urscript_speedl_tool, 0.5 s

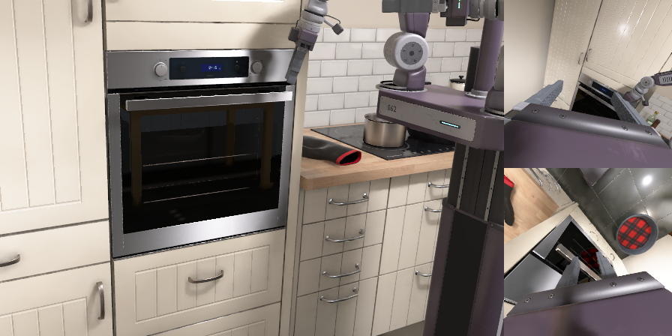R 123 236 1642, -27 96 6, 3 7 -100, 39. L 293 12 1189, -88 7 47, 46 -9 88, 110. Camera 1503, 1 30 95, 100 -4 0

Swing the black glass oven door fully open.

speedl(in_tool([-0.053, -0.013, 0.028, 0.34, -0.08, -0.64]), a=5) # right
rq_move(164) # right
speedl(in_tool([0.000, -0.001, 0.000, 0.00, 0.00, 0.00]), a=5) # left
rq_move(0) # left
